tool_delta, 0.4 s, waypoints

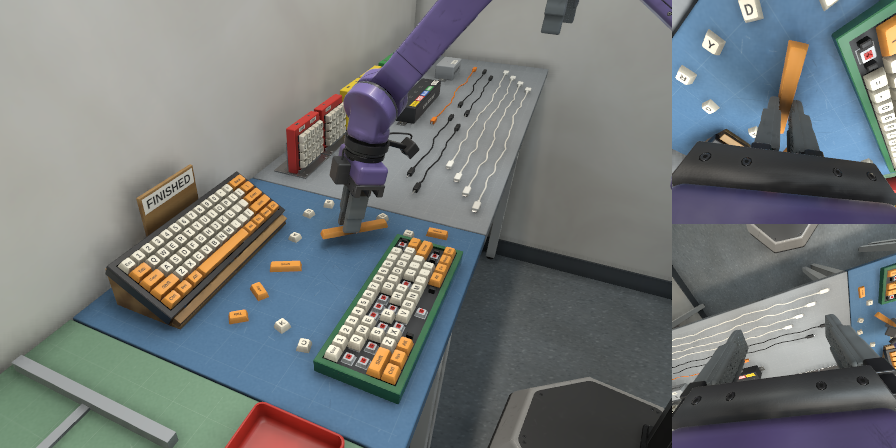R 377 175 871, 0 100 0, -54 0 -84, 94. L 24 458 684, -17 98 -5, 31 0 -95, 14. Camera 1320, 0 56 83, 100 0 0

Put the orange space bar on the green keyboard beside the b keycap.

R501500500500500500500 L503567464516500591497
